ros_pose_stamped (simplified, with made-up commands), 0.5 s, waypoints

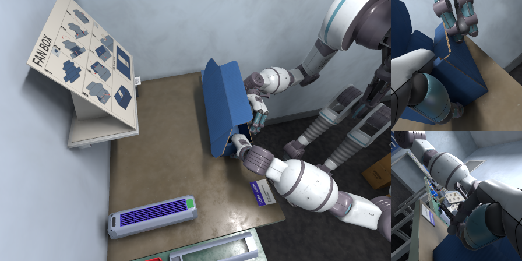R 463 -169 93, 58 42 -70, 24 73 64, 0, tips 20 70 143, 32 59 151, 5 61 153. L 580 -151 28, 11 -25 -96, 36 91 -19, 10, tips 19 -46 153, 30 -77 153, 6 -78 154. Base. Camera 967 203 846, -29 -54 -79, -86 51 -3
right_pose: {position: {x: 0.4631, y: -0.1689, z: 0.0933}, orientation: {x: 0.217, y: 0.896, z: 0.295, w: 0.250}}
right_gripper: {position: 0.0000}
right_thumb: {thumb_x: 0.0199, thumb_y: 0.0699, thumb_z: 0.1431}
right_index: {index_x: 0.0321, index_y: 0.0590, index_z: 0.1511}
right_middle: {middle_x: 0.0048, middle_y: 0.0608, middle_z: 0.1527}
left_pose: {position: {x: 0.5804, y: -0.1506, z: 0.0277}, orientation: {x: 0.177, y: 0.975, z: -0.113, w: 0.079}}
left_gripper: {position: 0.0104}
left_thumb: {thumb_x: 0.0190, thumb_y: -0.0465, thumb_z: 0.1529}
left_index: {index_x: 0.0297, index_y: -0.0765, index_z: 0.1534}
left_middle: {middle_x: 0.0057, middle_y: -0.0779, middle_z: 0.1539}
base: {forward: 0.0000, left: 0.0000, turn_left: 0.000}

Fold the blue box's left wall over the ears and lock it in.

right_pose: {position: {x: 0.4677, y: -0.1684, z: 0.0934}, orientation: {x: 0.221, y: 0.895, z: 0.294, w: 0.251}}
right_thumb: {thumb_x: 0.0168, thumb_y: 0.0490, thumb_z: 0.1489}
right_index: {index_x: 0.0340, index_y: 0.0689, index_z: 0.1561}
right_middle: {middle_x: 0.0048, middle_y: 0.0648, middle_z: 0.1547}
left_pose: {position: {x: 0.5896, y: -0.1549, z: 0.0272}, orientation: {x: 0.157, y: 0.977, z: -0.119, w: 0.082}}
left_gripper: {position: 0.0002}
left_thumb: {thumb_x: 0.0223, thumb_y: -0.0672, thumb_z: 0.1459}
left_index: {index_x: 0.0298, index_y: -0.0666, index_z: 0.1507}
left_middle: {middle_x: 0.0058, middle_y: -0.0705, middle_z: 0.1514}
base: {forward: -0.0001, left: 0.0000, turn_left: 0.000}
